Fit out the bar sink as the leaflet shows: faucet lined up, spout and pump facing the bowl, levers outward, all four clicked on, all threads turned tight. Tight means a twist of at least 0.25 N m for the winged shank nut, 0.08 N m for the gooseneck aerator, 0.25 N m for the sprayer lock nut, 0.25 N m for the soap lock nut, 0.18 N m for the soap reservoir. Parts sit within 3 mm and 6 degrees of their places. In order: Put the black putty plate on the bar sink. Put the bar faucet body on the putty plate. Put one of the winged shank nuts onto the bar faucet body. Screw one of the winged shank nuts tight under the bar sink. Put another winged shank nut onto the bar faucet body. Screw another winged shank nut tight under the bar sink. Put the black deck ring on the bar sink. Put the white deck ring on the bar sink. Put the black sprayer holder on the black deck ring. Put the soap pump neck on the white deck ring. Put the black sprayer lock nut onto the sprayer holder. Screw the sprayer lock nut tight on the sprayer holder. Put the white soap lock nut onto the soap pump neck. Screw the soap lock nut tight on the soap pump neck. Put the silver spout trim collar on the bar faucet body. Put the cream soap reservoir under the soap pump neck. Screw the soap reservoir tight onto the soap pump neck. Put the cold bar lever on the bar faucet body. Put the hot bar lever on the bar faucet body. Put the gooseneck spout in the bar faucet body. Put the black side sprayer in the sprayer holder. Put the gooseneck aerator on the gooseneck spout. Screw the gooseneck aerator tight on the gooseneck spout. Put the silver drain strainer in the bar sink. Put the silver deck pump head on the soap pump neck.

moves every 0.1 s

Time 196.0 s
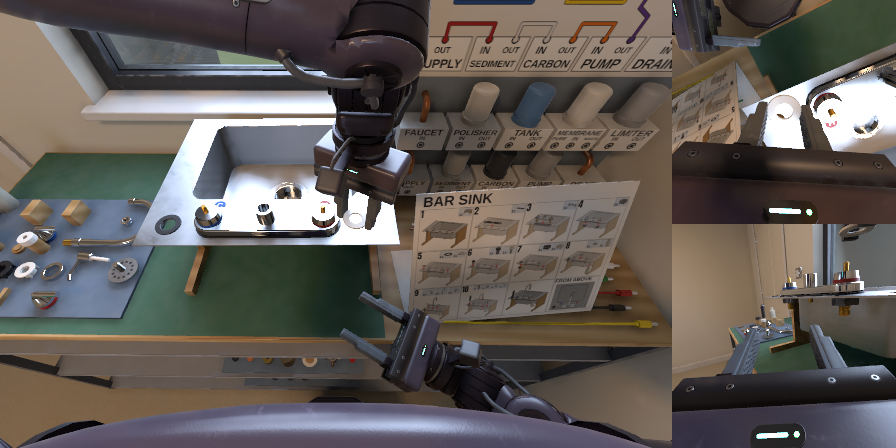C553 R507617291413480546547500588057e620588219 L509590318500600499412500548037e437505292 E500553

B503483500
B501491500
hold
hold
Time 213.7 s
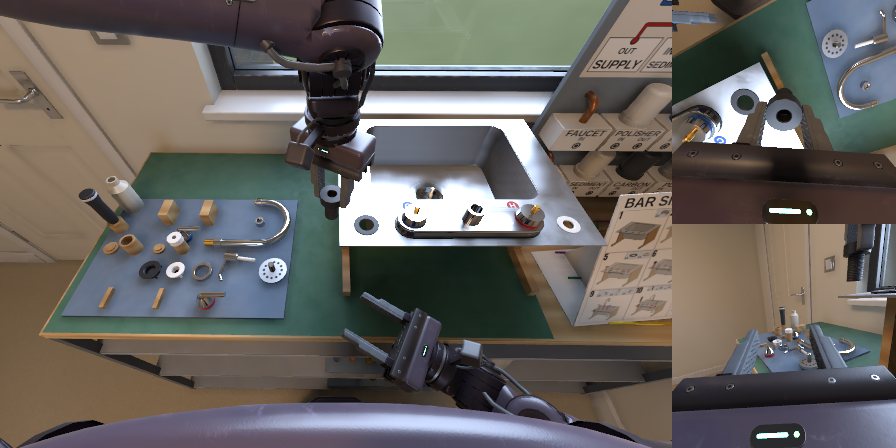C553 R508617291413480546547500588057e622588220 L502593331499600500413499549038e437506293 E500553

L541489493e536499501
L532495494
L523501496
L512505498
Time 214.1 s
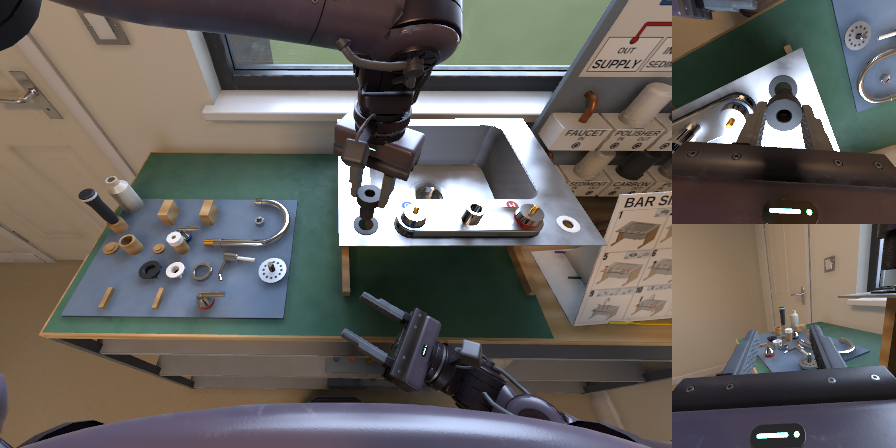C553 R508617291413480546547500588057e622588220 L516591329499600500413499549038e450506294 E500553

L503506498
L499504499
hold
hold
hold
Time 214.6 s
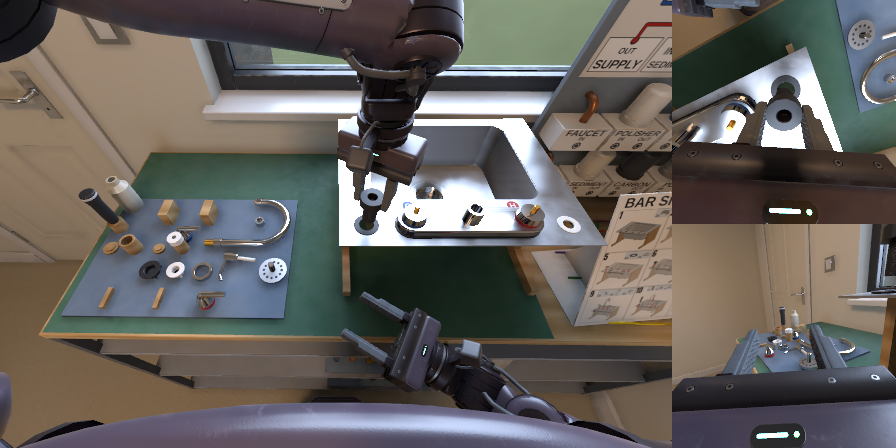C553 R508617291413480546547500588057e622588220 L516593329499600500413499549038e451507294 E500553

hold
hold
L497500499
hold
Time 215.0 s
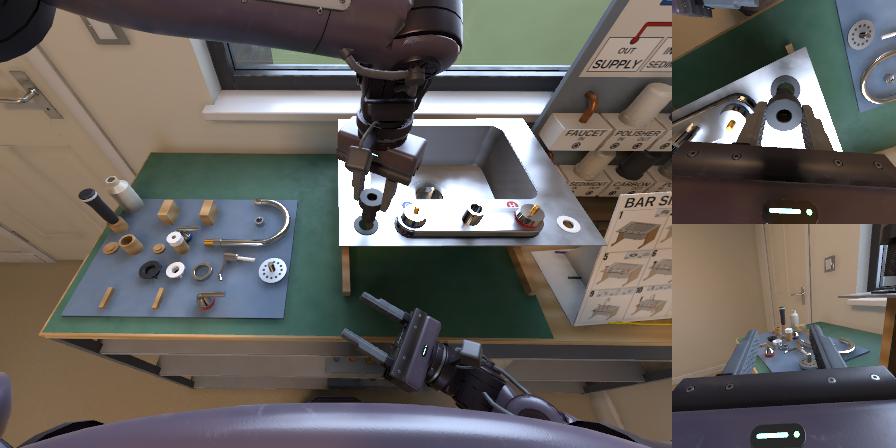C553 R508617291413481546547500588057e622588220 L516593329499600500413499549038e451507294 E500553

hold
L498499499
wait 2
L499501498
L498504498501500499500
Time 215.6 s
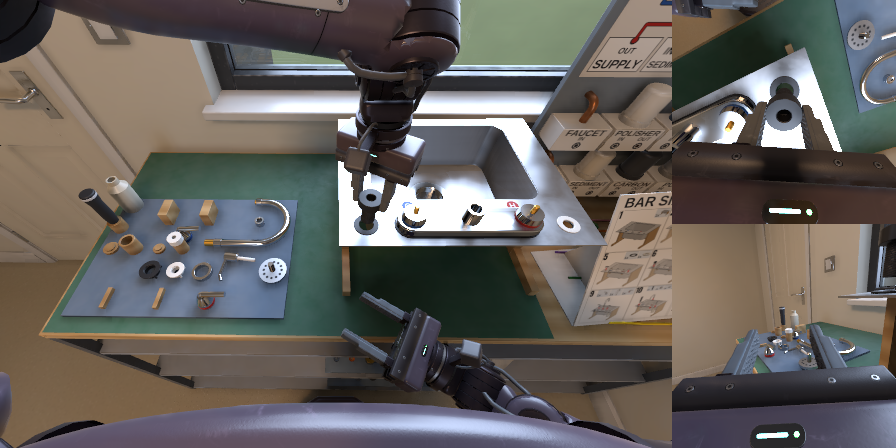C553 R508617291413480546547500588057e622588220 L516594329499600500413499549038e450507295 E500553

L498507498
L497509499
L498509499
L499507499
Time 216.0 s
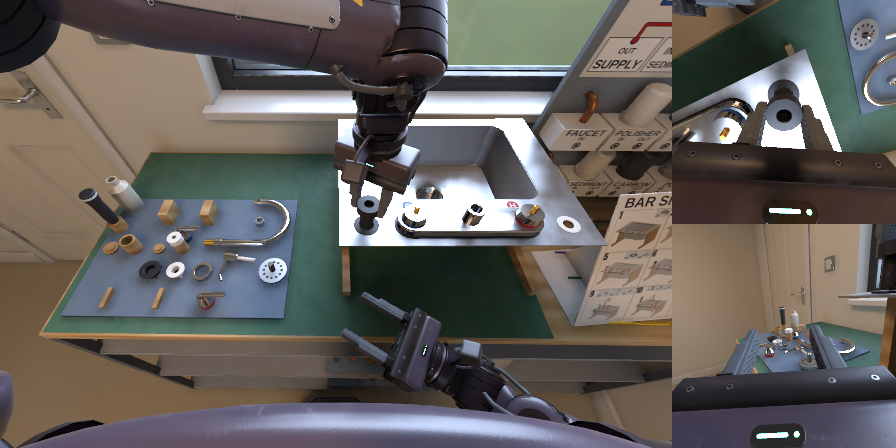C553 R508617291413481546547500588057e622588220 L515598329500600500413500549038e449509296 E500553

L499504499
L499503498
hold
hold
hold
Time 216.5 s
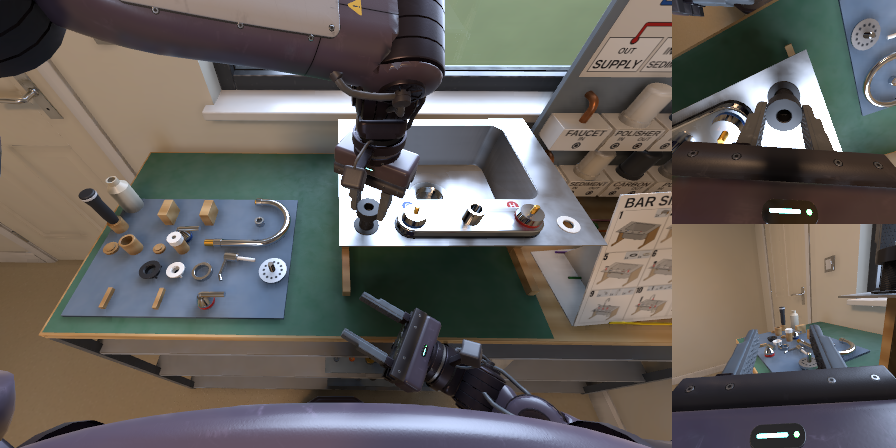C553 R508617291413481546547500588057e622588220 L515599329500600500413500549038e449510297 E500553

L499502499
L499506499
L498511499
L498513499
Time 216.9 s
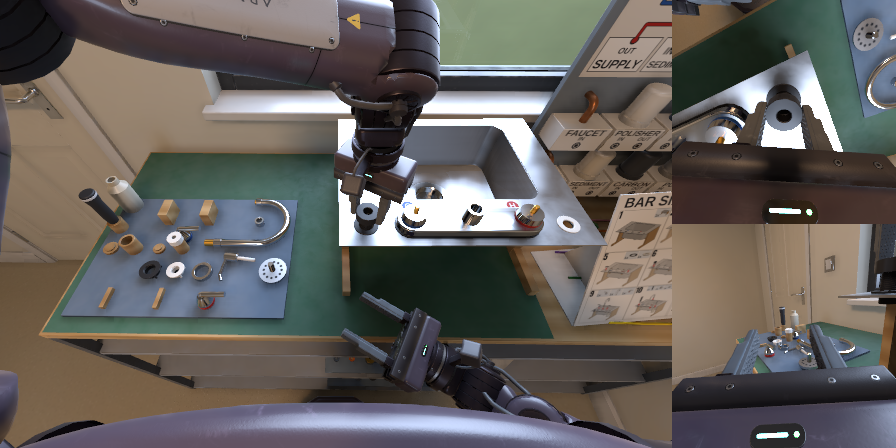C553 R508617291413480546547500588057e622588220 L515603329500600500413500549038e449512298 E500553

L499512498
L499510498
L499507499501500499500
L499504499501500499513
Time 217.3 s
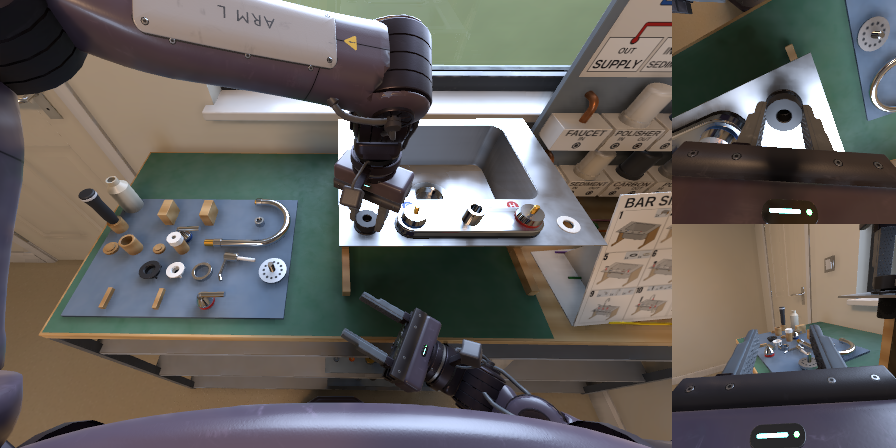C553 R508617291413480546547500588057e622588220 L515607329500600501413500549038e449514299 E500553

hold
hold
hold
hold
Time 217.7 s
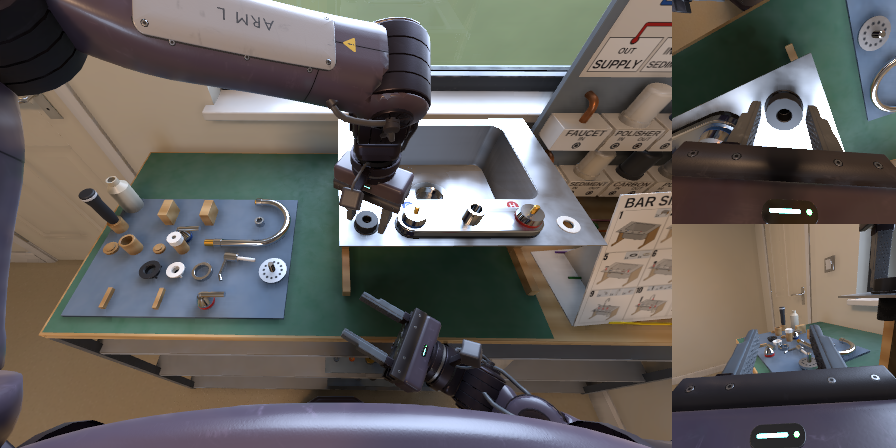C553 R508617291413480546547500588057e622588220 L515607329501600501413500549051e449514299 E500553

hold
hold
L499493499
L499486499
L499479498
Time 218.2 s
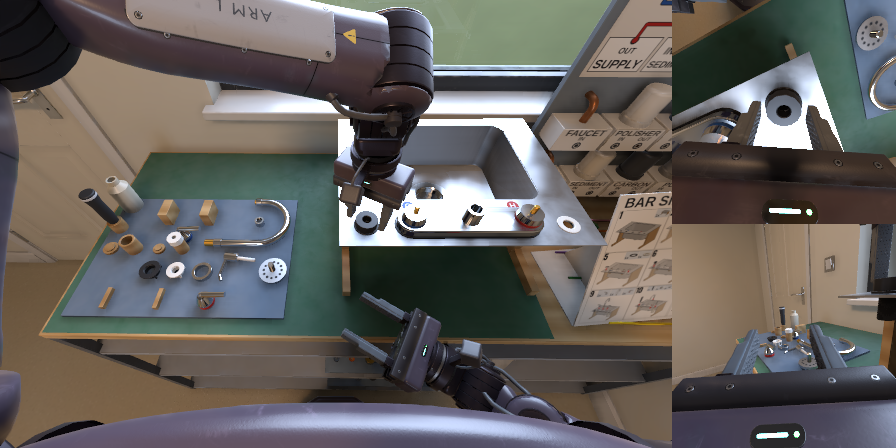C553 R508617291413480546547500588057e622588219 L515605329500600501413500549051e449513298 E500553

L499475498
L499478499
L499484499
L499492499
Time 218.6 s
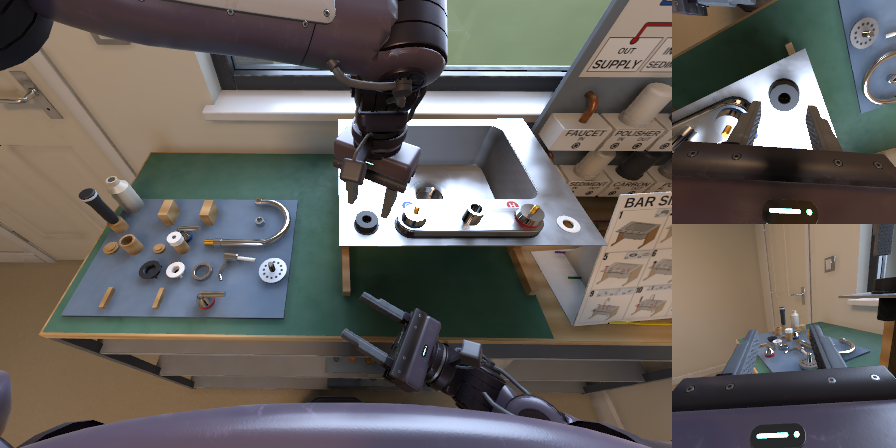C553 R508617291413480546547500588057e622588220 L515596329501600501413500549051e448509296 E500553

hold
hold
L491502500500500500495
L481505501e488499500
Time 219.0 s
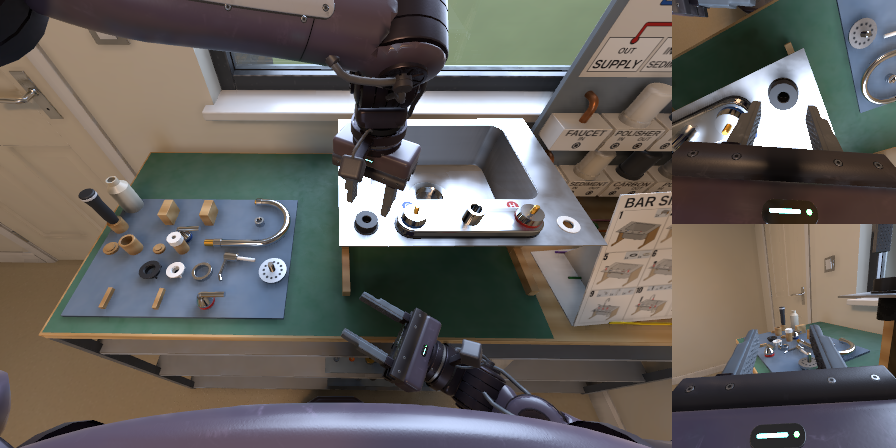C553 R508617291413480546547500588057e622588220 L514595329500600501413500549051e447509296 E500553

L470509503
L462512505
L457514506
L454515507
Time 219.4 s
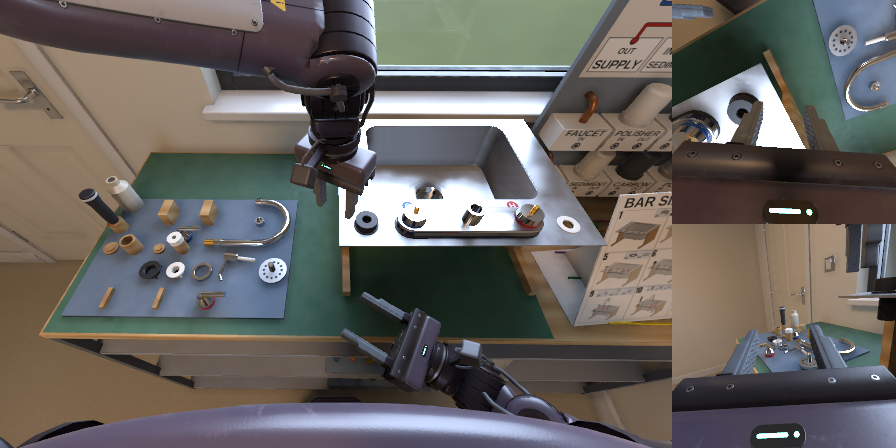C553 R508617291413481546547500588057e622588220 L499601332501600501413500549046e435510296 E500553

L453516507
L453516506
L453516506499500501500e473505493
L452516507e475505492
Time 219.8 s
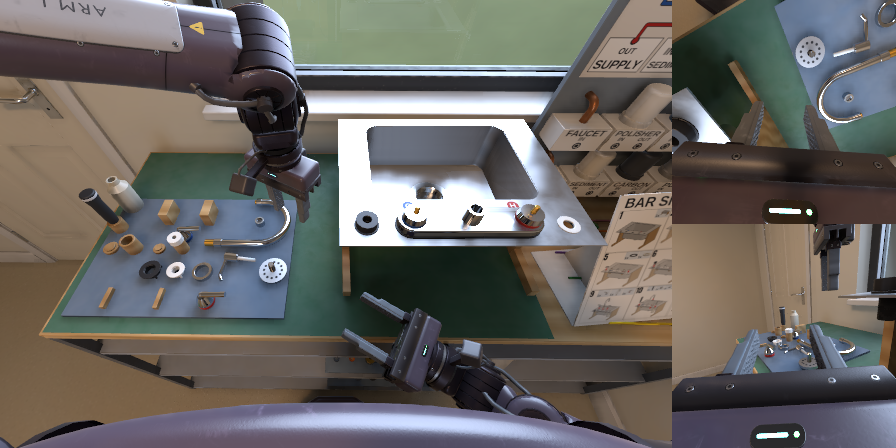C553 R508617291413481546547500588057e623588220 L478608335500600500413500549046e420513293 E500553

L453515507e473509493
L453515507e469516494
L452516507e471517493
L452516507e473518492
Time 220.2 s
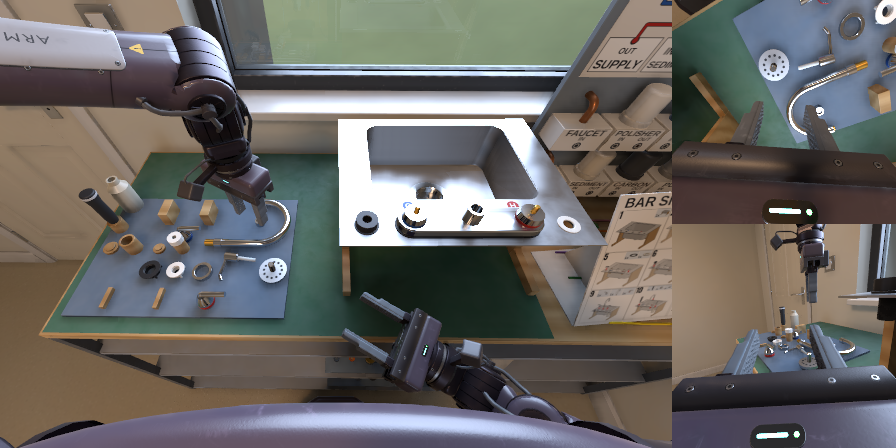C553 R508617291413481546547500588057e623588220 L457615339500600500413500549046e407518290 E500553

L453515507e474520492
L453515507
L454515507e480516491
L454516507e482518492
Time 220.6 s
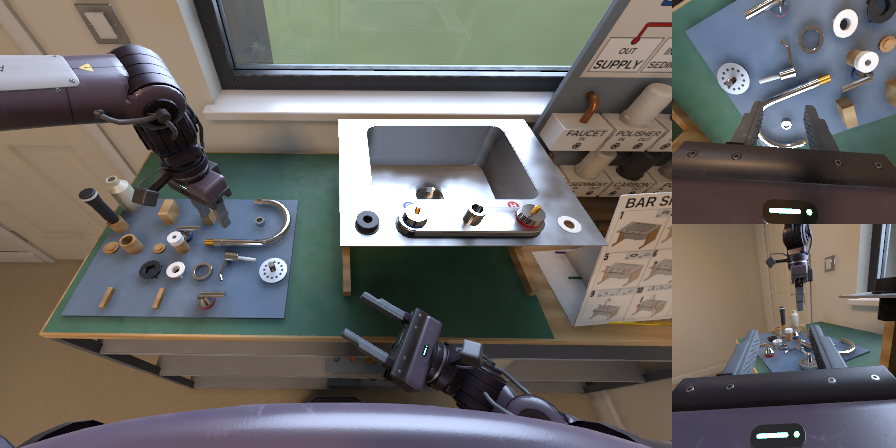C553 R508617291413481546547500588057e623588220 L437622342500600500413500549046e396526285 E500553

L453516507e484517492
L453515507e486518493
L455516506e489515494
L458516506e492516497
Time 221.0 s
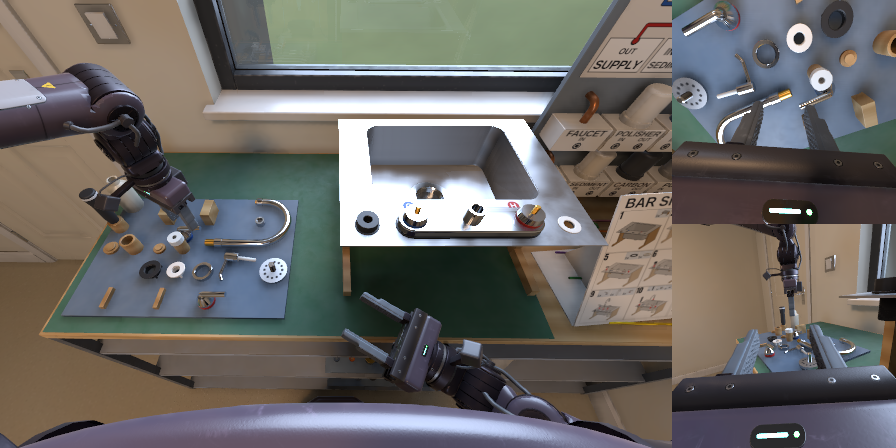C553 R508617291413481546547500588057e623588220 L416630346500600500413500549046e390534281 E500553

L465515505e494517499
L474515503e497514501
L485512502
L493508500
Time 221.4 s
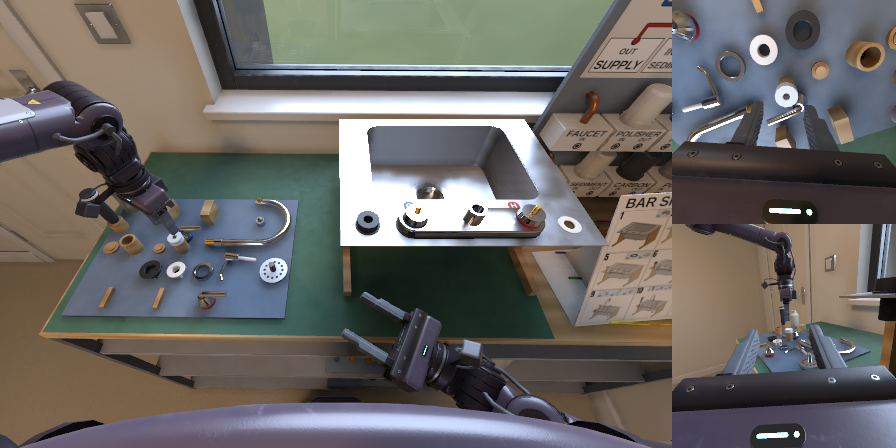C553 R509617291413481546547500588057e623588220 L404636347500600500413500549046e388539280 E500553

L498504499
hold
hold
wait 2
L502499499
